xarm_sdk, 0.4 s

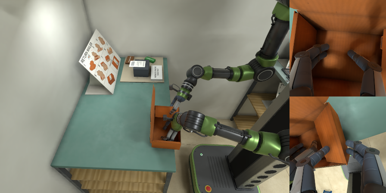R 473 -96 918, 39 17 -90, -26 -92 -29, 41, tips 0 -29 145, 12 28 146, -12 29 146. L 520 39 882, 48 5 -87, -4 -100 -8, 49, tips 0 34 144, 12 -29 146, -12 -35 145. Base. Camera 590 497 1646, 5 -69 -73, -100 -5 -2
right.set_servo_cartesian([472.9, -95.9, 917.9, -162.4, -18.4, -21.5])
right.set_gripper_position(273)
right.move_thumb(0.0, -29.2, 144.8)
right.move_index(11.5, 28.0, 146.3)
right.move_middle(-11.5, 28.8, 146.3)
left.set_servo_cartesian([519.5, 38.7, 881.6, -175.0, -28.6, -4.6])
left.set_gripper_position(330)
left.move_thumb(0.0, 34.0, 144.2)
left.move_index(11.5, -29.1, 145.9)
left.move_middle(-11.5, -34.8, 145.5)
base.move(0.0, 0.0, 0.0)

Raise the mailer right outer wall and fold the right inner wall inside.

right.set_servo_cartesian([476.2, -92.3, 901.3, -178.3, -26.4, -13.7])
right.set_gripper_position(226)
right.move_thumb(0.0, -25.1, 144.3)
right.move_index(11.5, 24.1, 145.7)
right.move_middle(-11.5, 24.8, 145.3)
left.set_servo_cartesian([517.5, 41.3, 870.2, -174.4, -27.9, -4.9])
left.set_gripper_position(231)
left.move_thumb(0.0, 30.2, 144.3)
left.move_index(11.5, -29.7, 146.4)
left.move_middle(-11.5, -28.6, 145.6)
